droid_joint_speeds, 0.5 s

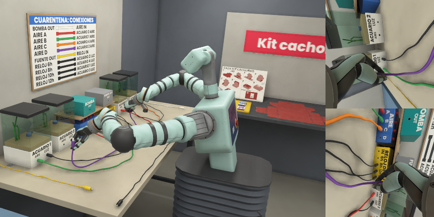R joints 99 67 -89 111 67 -91 67, 612 -260 913, 24 -65 -72, 92 38 -4, 0, tips 13 32 104, 14 48 105, 6 38 53. L joints 77 73 -63 111 62 -92 53, 609 324 912, 23 66 -72, -93 37 4, 0, tips 13 -31 104, 14 -46 105, 6 -38 53. Torso joints 164. Base. Camera -128 1346 1501, 30 -91 -30, -94 -33 7

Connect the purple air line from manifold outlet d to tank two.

[-0.04, -0.02, 0.02, -0.03, -0.22, 0.66, -0.72, 1.00, 0.000, 0.000, 0.000, 0.000, 0.000, 0.000, 0.000, 0.000, 0.000, 0.00, 0.01, -0.03, -0.04, -0.07, 0.68, -0.74, 1.00, -0.001, 0.010, 0.004, 0.000, -0.007, 0.005, 0.000, 0.000, 0.000, 0.001, 0.000, 0.000, 0.000]
